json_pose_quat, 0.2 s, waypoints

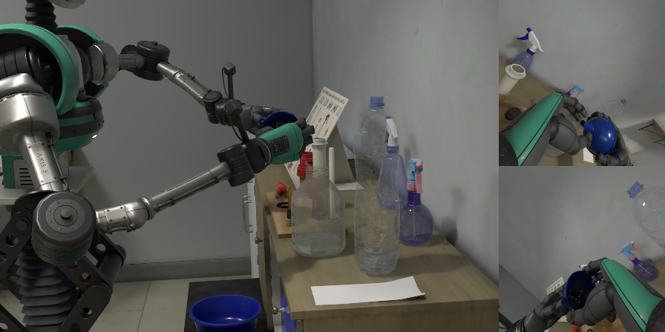R 497 -29 1121, 1 100 0, 98 -1 17, 72, tips 15 4 125, 21 91 126, 4 91 125, -12 88 122, -28 88 109. L 498 31 1122, 16 -98 -12, -97 -18 15, 29, tips 15 -26 124, 24 -69 125, 6 -69 125, -10 -40 66, -21 -39 59. Base. Camera 363 -1371 1331, 5 98 -21, 100 -6 -5
{"right": {"position": [0.497, -0.029, 1.121], "rotation": [0.451, -0.459, -0.538, -0.545], "gripper": 0.072, "thumb": [0.015, 0.004, 0.125], "index": [0.021, 0.091, 0.126], "middle": [0.004, 0.091, 0.125], "ring": [-0.012, 0.088, 0.122], "little": [-0.028, 0.088, 0.109]}, "left": {"position": [0.498, 0.031, 1.122], "rotation": [0.464, 0.606, -0.441, 0.472], "gripper": 0.029, "thumb": [0.015, -0.026, 0.124], "index": [0.024, -0.069, 0.125], "middle": [0.006, -0.069, 0.125], "ring": [-0.010, -0.040, 0.066], "little": [-0.021, -0.039, 0.059]}, "base": [0.000, 0.000, 0.000]}

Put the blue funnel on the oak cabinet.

{"right": {"position": [0.497, -0.028, 1.121], "gripper": 0.057, "thumb": [0.014, 0.017, 0.125], "index": [0.020, 0.084, 0.126], "middle": [0.004, 0.086, 0.125], "ring": [-0.012, 0.086, 0.122], "little": [-0.028, 0.089, 0.109]}, "left": {"position": [0.498, 0.031, 1.121], "gripper": 0.022, "thumb": [0.015, -0.033, 0.123], "index": [0.023, -0.066, 0.125], "middle": [0.006, -0.066, 0.125], "ring": [-0.010, -0.040, 0.064], "little": [-0.021, -0.039, 0.057]}}
